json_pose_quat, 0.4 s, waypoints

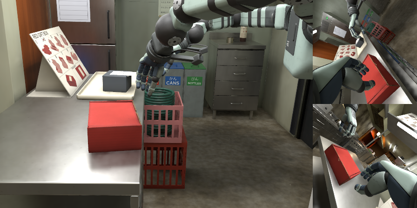R 535 -42 1019, 29 30 -91, 62 67 42, 26, tips 13 20 104, 17 59 106, 4 59 105, -11 60 102. L 505 214 1023, 23 2 -97, -45 89 -9, 27, tips 13 -20 104, 18 -59 106, 3 -59 105, -11 -60 102. Base. Camera 305 986 1244, 21 -93 -31, -97 -23 2
{"right": {"position": [0.535, -0.042, 1.019], "rotation": [0.080, 0.357, 0.909, 0.198], "gripper": 0.026, "thumb": [0.013, 0.020, 0.104], "index": [0.017, 0.059, 0.106], "middle": [0.004, 0.059, 0.105], "ring": [-0.011, 0.060, 0.102]}, "left": {"position": [0.505, 0.214, 1.023], "rotation": [0.112, -0.234, 0.965, -0.018], "gripper": 0.027, "thumb": [0.013, -0.020, 0.104], "index": [0.018, -0.059, 0.106], "middle": [0.003, -0.059, 0.105], "ring": [-0.011, -0.060, 0.102]}, "base": [0.000, 0.000, 0.000]}

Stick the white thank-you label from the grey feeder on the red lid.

{"right": {"position": [0.578, -0.187, 1.022], "rotation": [0.130, 0.495, 0.834, 0.206], "thumb": [0.013, 0.020, 0.105]}, "left": {"thumb": [0.013, -0.020, 0.105], "middle": [0.003, -0.060, 0.105]}}
